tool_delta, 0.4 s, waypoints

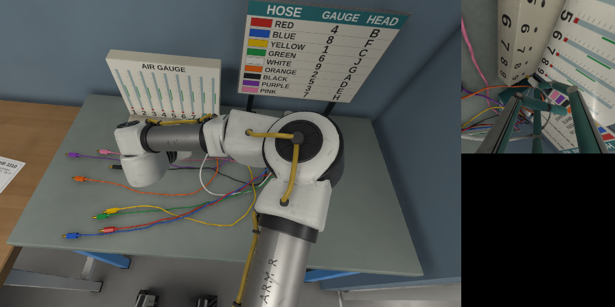R -36 593 477, 46 44 77, 17 -90 41, 34, tips 0 53 154, 7 3 200, -8 2 200. Base. Camera 692, 5 84 54, 100 -6 0

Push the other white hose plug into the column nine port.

R499499504500500500486t500500500i489499497m512498496 B500501500
